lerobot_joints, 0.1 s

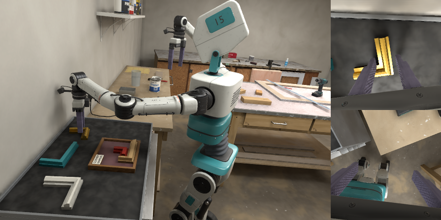R joints 128 29 -79 91 128 -115 75, 353 -119 312, 0 0 -100, 0 -100 0, 128. L joints 83 46 -69 56 -103 100 -132, 572 433 24, 0 0 -100, 65 -76 0, 46. Torso joints 389. Base. Camera -257 1118 592, 43 -82 -39, -86 -50 10
{"right_j1.pos": 128.4, "right_j2.pos": 28.6, "right_j3.pos": -79.2, "right_j4.pos": 91.3, "right_j5.pos": 127.9, "right_j6.pos": -115.3, "right_j7.pos": 74.9, "right_grip.pos": 100, "left_j1.pos": 83.2, "left_j2.pos": 46.4, "left_j3.pos": -69.2, "left_j4.pos": 56.3, "left_j5.pos": -103.0, "left_j6.pos": 100.4, "left_j7.pos": -131.5, "left_grip.pos": 36, "t1.pos": 388.8, "forward.pos": 0.0, "left.pos": 0.0, "turn_left.pos": 0.0}

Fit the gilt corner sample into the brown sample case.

{"right_j1.pos": 128.4, "right_j2.pos": 28.6, "right_j3.pos": -79.2, "right_j4.pos": 91.3, "right_j5.pos": 127.9, "right_j6.pos": -115.3, "right_j7.pos": 74.9, "right_grip.pos": 100, "left_j1.pos": 83.2, "left_j2.pos": 46.4, "left_j3.pos": -69.2, "left_j4.pos": 56.3, "left_j5.pos": -102.9, "left_j6.pos": 100.4, "left_j7.pos": -131.5, "left_grip.pos": 5, "t1.pos": 388.8, "forward.pos": -0.1, "left.pos": 0.0, "turn_left.pos": 0.0}
